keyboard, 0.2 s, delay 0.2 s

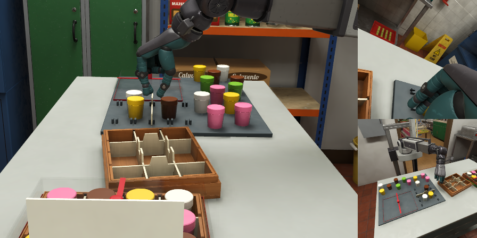R -44 250 899, -1 100 1, -91 -1 42, 12, tips 15 34 122, 23 62 123, 7 62 123, -9 31 78, -18 32 70. Base. Camera 1240, 1 33 94, 100 -3 0

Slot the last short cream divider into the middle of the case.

> a4 f4 w44 q10 l1
